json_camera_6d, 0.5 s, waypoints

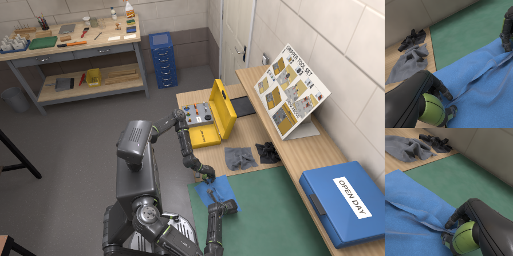R 198 460 1452, -4 52 86, 91 -33 24, 0, tips 16 36 122, 16 59 124, 7 44 65, -10 41 59, -21 40 53. L 107 337 1572, 9 82 56, -96 22 -16, 2, tips 15 -35 123, 16 -60 124, 7 -44 73, -10 -40 65, -21 -39 59. Base. Camera 1397, -6 -68 -73
{"right": {"position": [0.198, 0.460, 1.452], "rotation": [-0.406, -0.791, 0.458, 0.913, -0.330, 0.240], "gripper": 0.000, "thumb": [0.016, 0.036, 0.122], "index": [0.016, 0.059, 0.124], "middle": [0.007, 0.044, 0.065], "ring": [-0.010, 0.041, 0.059], "little": [-0.021, 0.040, 0.053]}, "left": {"position": [0.107, 0.337, 1.572], "rotation": [0.254, 0.522, -0.814, -0.963, 0.217, -0.161], "gripper": 0.002, "thumb": [0.015, -0.035, 0.123], "index": [0.016, -0.060, 0.124], "middle": [0.007, -0.044, 0.073], "ring": [-0.010, -0.040, 0.065], "little": [-0.021, -0.039, 0.059]}, "base": [0.000, 0.000, 0.000]}

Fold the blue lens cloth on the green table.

{"right": {"position": [0.202, 0.459, 1.454], "rotation": [-0.406, -0.791, 0.459, 0.913, -0.330, 0.240], "gripper": 0.000, "thumb": [0.016, 0.043, 0.122], "index": [0.017, 0.053, 0.123], "middle": [0.007, 0.045, 0.064], "ring": [-0.010, 0.042, 0.057], "little": [-0.021, 0.042, 0.051]}, "left": {"position": [0.102, 0.339, 1.572], "rotation": [0.254, 0.522, -0.814, -0.963, 0.216, -0.161], "gripper": 0.000, "thumb": [0.015, -0.040, 0.122], "index": [0.017, -0.056, 0.124], "middle": [0.007, -0.044, 0.067], "ring": [-0.010, -0.040, 0.059], "little": [-0.021, -0.039, 0.054]}, "base": [0.000, 0.000, 0.000]}
